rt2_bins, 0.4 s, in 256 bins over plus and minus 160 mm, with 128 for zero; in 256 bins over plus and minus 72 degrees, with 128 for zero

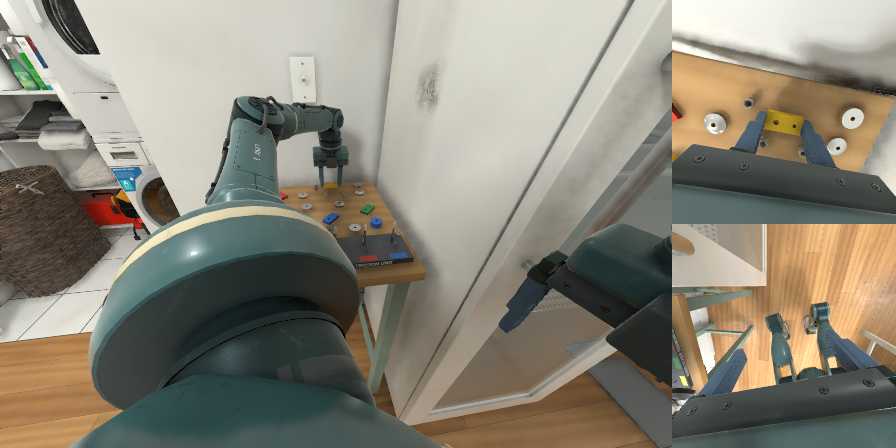R 283 56 167, 0 0 -100, 0 -100 0, 110. L 357 738 37, 4 11 -99, 95 -33 0, 49. Base. Head 65 36. Camera 67 79 379, 34 73 -59, 90 -43 0

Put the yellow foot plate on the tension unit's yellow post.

0 128 128 128 128 128 128 0 113 104 144 128 128 115 160 128 128 128 128 128
